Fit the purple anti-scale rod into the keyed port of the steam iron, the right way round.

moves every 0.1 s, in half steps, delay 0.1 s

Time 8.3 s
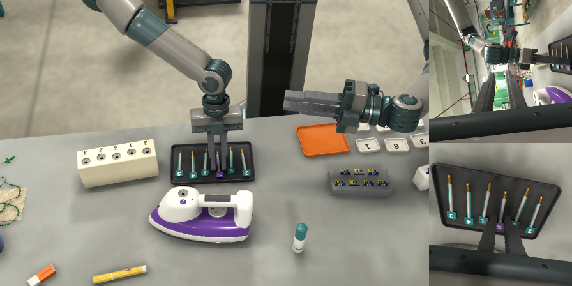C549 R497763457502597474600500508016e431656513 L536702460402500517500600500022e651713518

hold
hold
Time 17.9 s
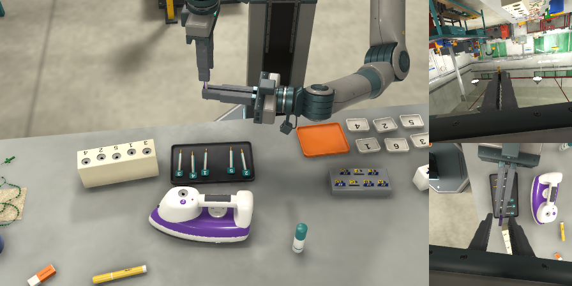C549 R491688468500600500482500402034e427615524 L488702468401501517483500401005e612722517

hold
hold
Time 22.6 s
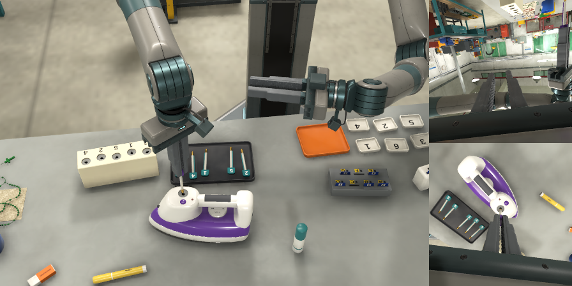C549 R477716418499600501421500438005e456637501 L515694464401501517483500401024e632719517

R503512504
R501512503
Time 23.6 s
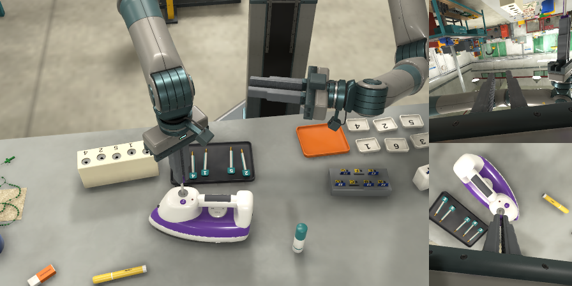C549 R477722418499600501421500438005e456641500 L515694464401501517483500401024e632719517

R502512505
R502512505
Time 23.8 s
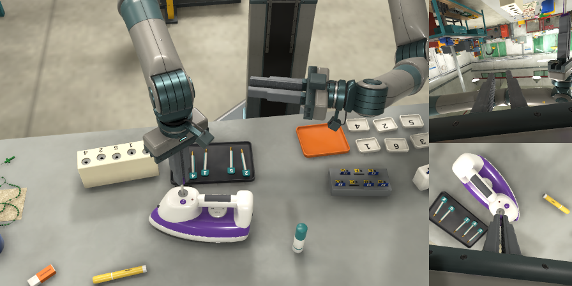C549 R477723418499600501421500438005e456641500 L515694464401501517483500401024e632719517

R502512505
R501514503
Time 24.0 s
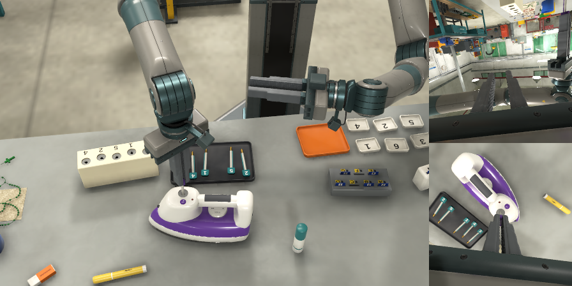C549 R477724418499600501421500438005e456642500 L515694464401501517483500401024e632719517

R501514503
R501516503
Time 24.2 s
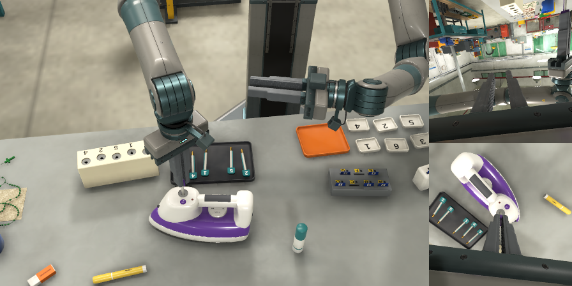C549 R477725418499600501421500438005e456642500 L515694464401501517483500401024e632719517

R501518503
R501516503
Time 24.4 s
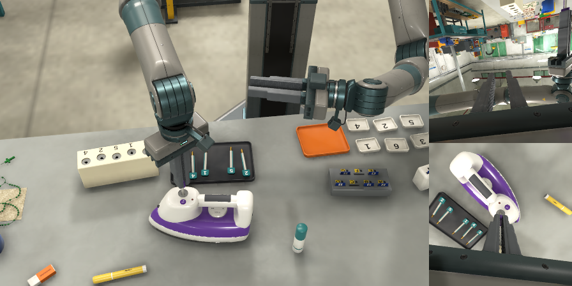C549 R477726418499600501421500438005e456643500 L515694464401501517483500401024e632719517

R500516504
R500518504
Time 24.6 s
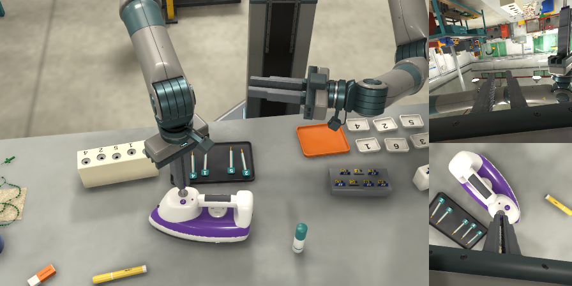C549 R477727418499600501421500438005e456644500 L515694464401501517483500401024e632719517

R500518504
R501518503
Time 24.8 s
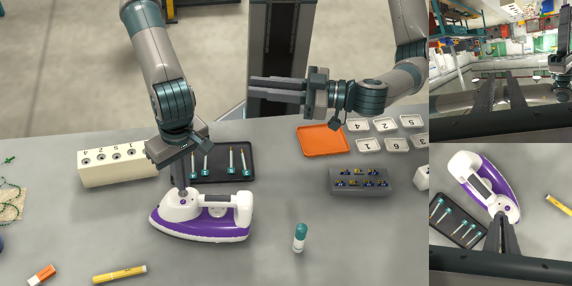C549 R477728418499600501421500438005e456645500 L515694464401501517483500401024e632719517

R501520503
R501520503
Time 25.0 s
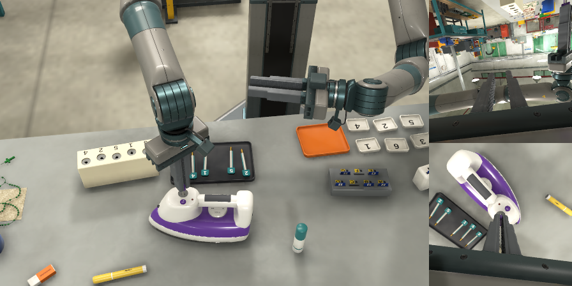C549 R477730418499600501421500438005e456645499 L515694464401501517483500401024e632719517

R501520503
R501518503
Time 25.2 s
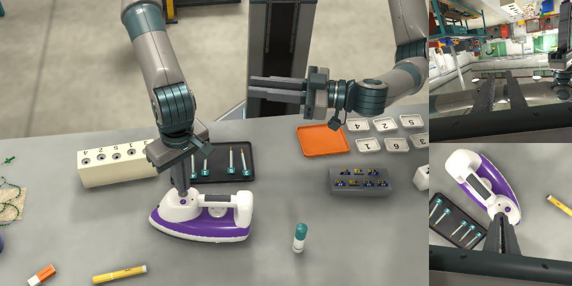C549 R477731418499600501421500438005e457646499 L515694464401501517483500401024e632719517

R500518504
R501518503
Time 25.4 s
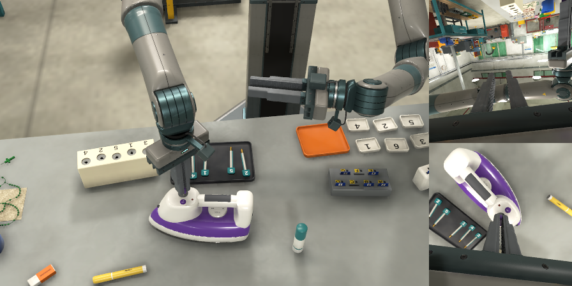C549 R477732418499600501421500438005e457647499 L515694464401501517483500401024e632719517

R501518503
R501520503
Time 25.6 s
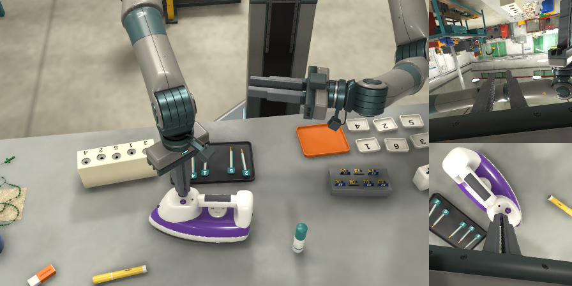C549 R477733418499600501421500438005e457648499 L515694464401501517483500401024e632719517

R501520503
R501520503
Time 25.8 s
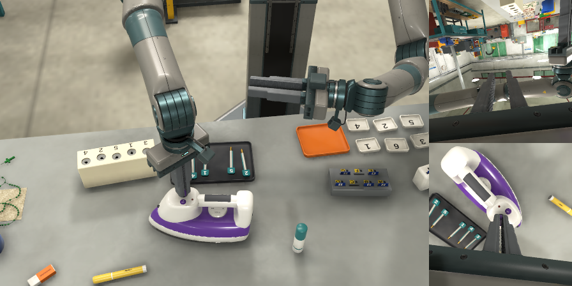C549 R477735418499600501421500438005e457648499 L515694464401501517483500401024e632719517

R501518503
R501520503
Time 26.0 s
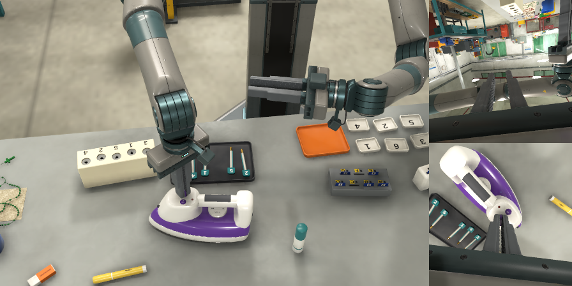C549 R477735418499600501421500438005e458649499 L515694464401501517483500401024e632719517

R501524503
R501526503
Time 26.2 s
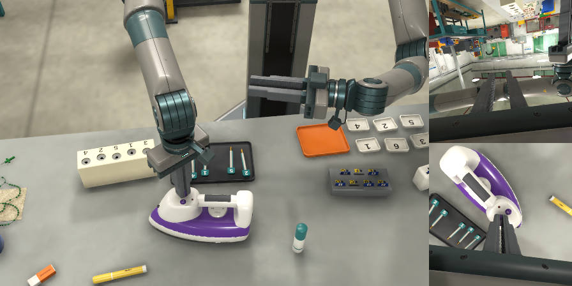C549 R477735418499600501421500438005e458649499 L516694464401501517483500401024e632719517

R501500503
hold
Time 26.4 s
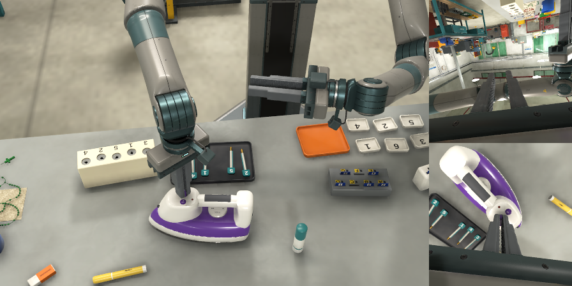C549 R477735418499600501421500438005e458650499 L516694464401501517483500401024e632719517

hold
hold
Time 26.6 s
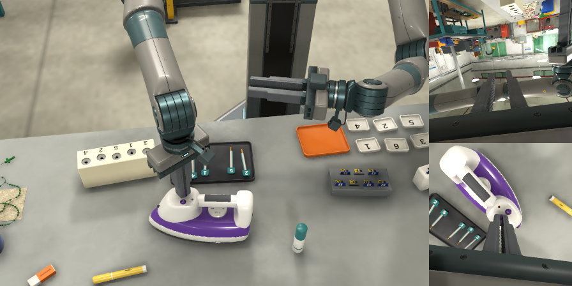C549 R477735418499600501421500438005e458649499 L515695464401501517483501401024e632719517

hold
hold
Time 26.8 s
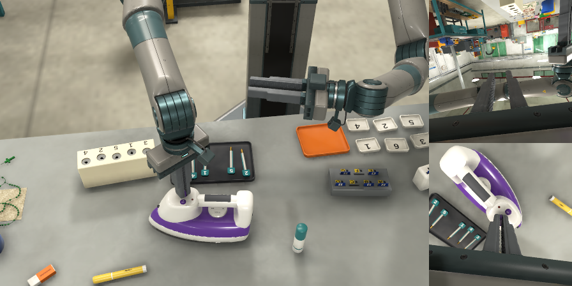C549 R477735418499600501421500438005e458649499 L515694464401501517483500401024e632719516

hold
R503498504500500500510
R503498504500500500509
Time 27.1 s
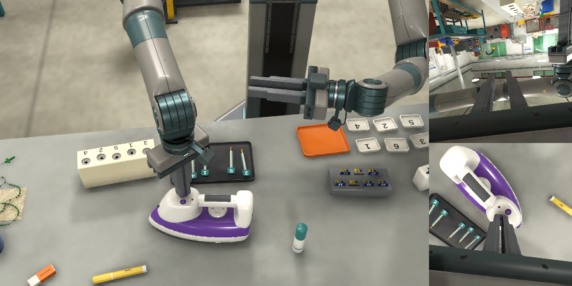C549 R477735418499600501421500438005e457649499 L515694464401501517483500401024e632719517

hold
hold
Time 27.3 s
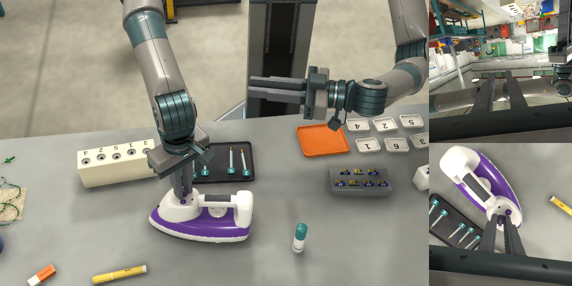C549 R477736418499600501421500438015e458649499 L515694464401501517483500401024e632719517

R500494504
R500482504
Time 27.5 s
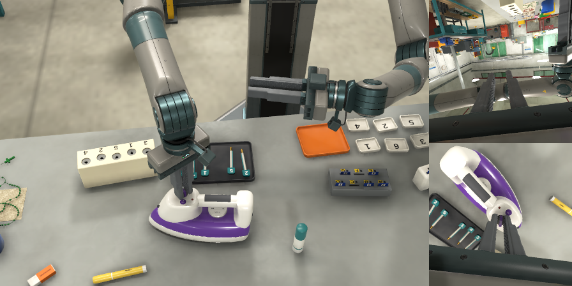C549 R477735418499600501421500438014e457649499 L515694464401501517483500401024e632719517

R500470504500502500540
R501454503500500500540
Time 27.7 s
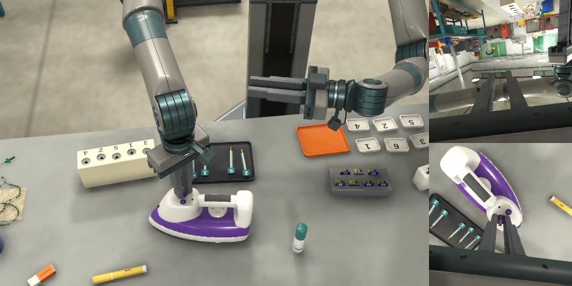C549 R477735418499600501421500438014e457649499 L515694464401501517483500401024e632719517

R500444504500500500536
R503428504
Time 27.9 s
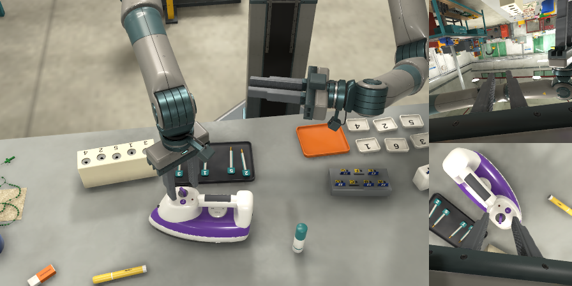C549 R477732418499600501421500439054e457647499 L515694464401501517483500401024e632719517

R502414505
R502406505
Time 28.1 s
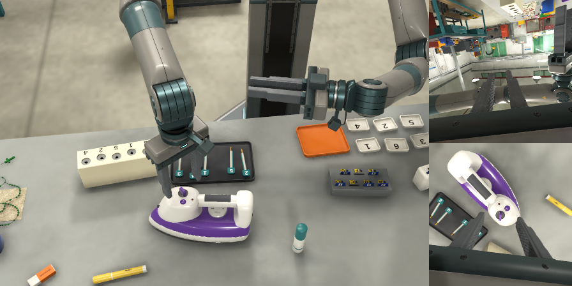C549 R477727418499600501421500439070e456644500 L515694464401501517483500401024e632719517

R501404503
R503420504
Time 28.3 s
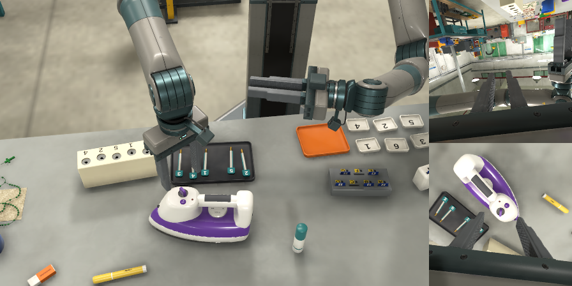C549 R477719418499600501421500438070e456640500 L515694464401501517483500401024e632719517

R503440504
R503466504
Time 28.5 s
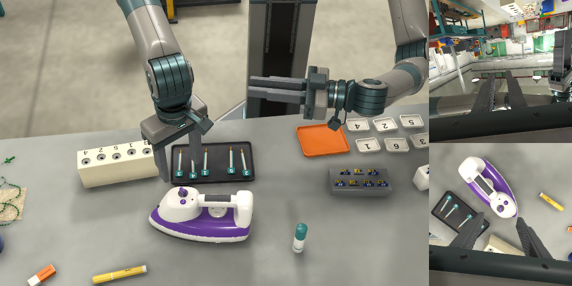C549 R477712418499600501421500439070e456636501 L515694464401501517483500401024e632719517

hold
hold
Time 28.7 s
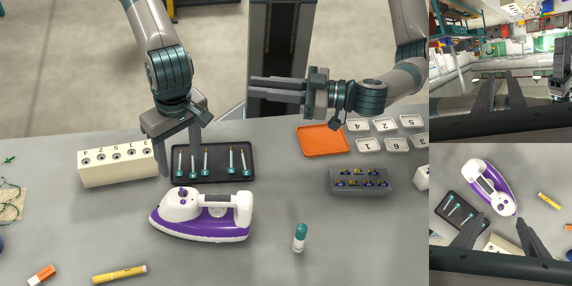C549 R477708418499600501421500438070e456635501 L515694464401501517483500401024e632719517

hold
hold
